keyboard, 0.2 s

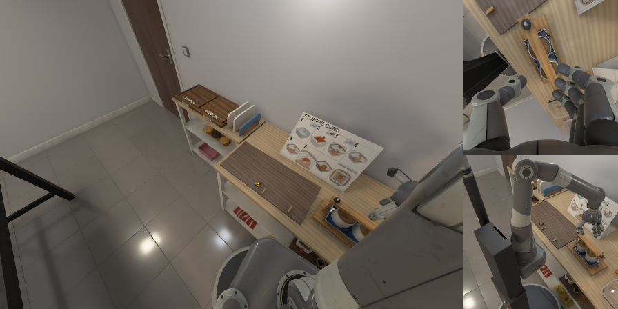R 542 560 174, 1 100 0, 96 -1 27, 54, tips 0 -40 175, 30 38 178, 0 38 178, -30 38 178. Base. Camera 836, 0 79 61, 100 0 0

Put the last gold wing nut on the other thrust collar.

> a22 r4 w13 q8
